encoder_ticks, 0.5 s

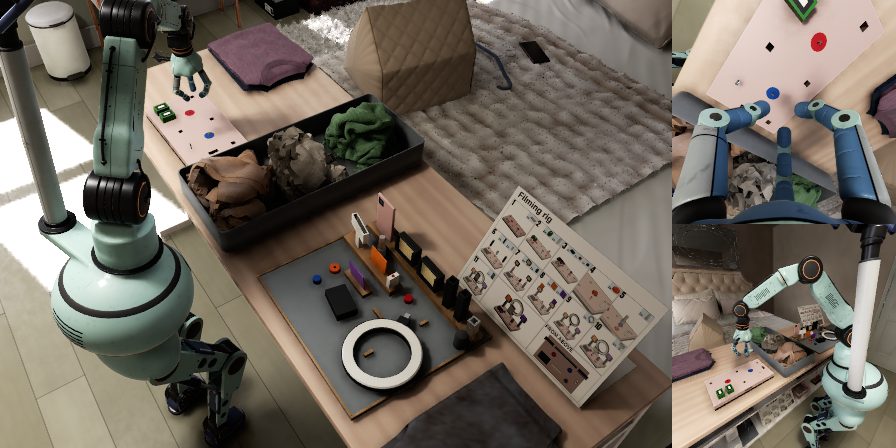R joints -34 27 91 -7 51 42, 453 301 983, 8 4 -100, 99 -8 7, 32, tips 0 -27 146, 20 11 146, -19 11 146. Torso joints 266. Base. Camera -498 -999 2098, 53 42 -74, 62 -78 -1
1665,2356,3080,1970,2624,2526,32,0,-27,146,20,11,146,-19,11,146,266,0,0,2048

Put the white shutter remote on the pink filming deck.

1811,2249,3206,2014,2598,2280,35,0,-25,146,22,12,146,-23,13,147,266,0,0,2048
